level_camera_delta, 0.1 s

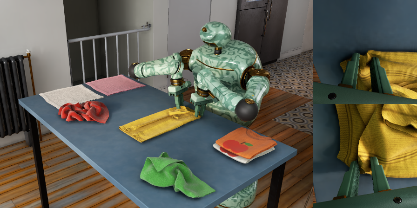R 130 735 1674, 14 99 -10, -62 1 -79, 20. L 219 736 1574, -9 98 15, -89 -1 -46, 20. Base. Camera 1553, 0 40 92, 100 0 0

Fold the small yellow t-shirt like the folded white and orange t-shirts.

R495503494500499500490 L493501497500499499490 B500500500
